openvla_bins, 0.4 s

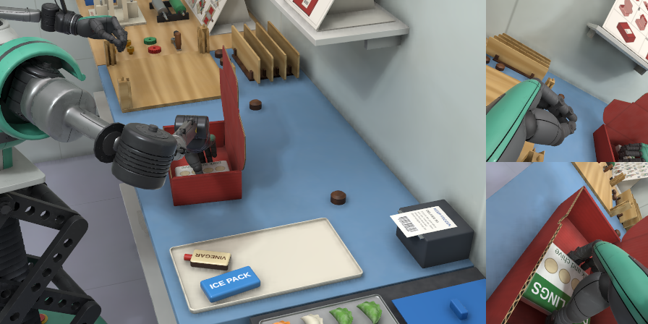R -100 31 1735, 22 81 55, -18 -52 83, 91, tips 15 -6 124, 21 102 125, 4 96 125, -13 96 121, -28 96 106. L -336 -330 1961, 62 64 -45, -77 40 -49, 0, tips 15 -41 124, 21 -51 126, 4 -49 125, -13 -51 122, -28 -53 109. Base. Camera 975, -1 -85 -53

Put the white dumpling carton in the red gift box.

128 129 129 128 128 128 200 128 128 128 128 129 128 128 128 128 128 128 128 128 128 128 128 128 128 128 128 128 0 128 128 128 128 128 128 128 128 128 128 128 128 128 128 128 128 128 128
